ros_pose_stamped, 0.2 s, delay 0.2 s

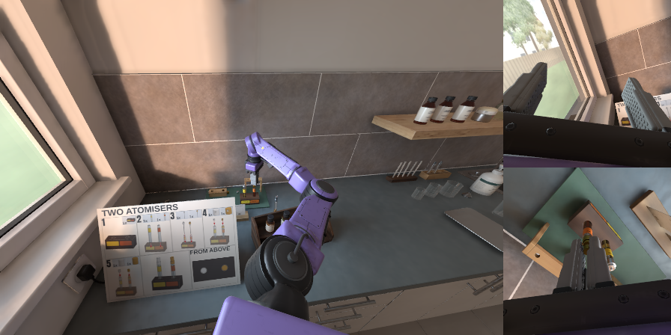R 233 -727 141, 0 0 -100, 19 98 0, 9. L 344 143 593, 53 -82 23, -66 -56 -50, 94. Base. Head -75 33. Camera 74 -86 649, 22 -81 -54, -96 -26 0
right_pose: {position: {x: 0.2327, y: -0.7267, z: 0.1412}, orientation: {x: 0.094, y: 0.996, z: 0.001, w: 0.001}}
right_gripper: {position: 0.0086}
left_pose: {position: {x: 0.3440, y: 0.1431, z: 0.5929}, orientation: {x: 0.446, y: -0.434, z: 0.762, w: 0.178}}
left_gripper: {position: 0.0940}
base: {forward: 0.0000, left: 0.0000, turn_left: 0.000}
head: {pan: -1.304, tilt: 0.572}

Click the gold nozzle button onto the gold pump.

right_pose: {position: {x: 0.2329, y: -0.7262, z: 0.1275}, orientation: {x: 0.094, y: 0.996, z: 0.001, w: 0.001}}
right_gripper: {position: 0.0063}
left_pose: {position: {x: 0.3440, y: 0.1433, z: 0.5928}, orientation: {x: 0.447, y: -0.434, z: 0.762, w: 0.178}}
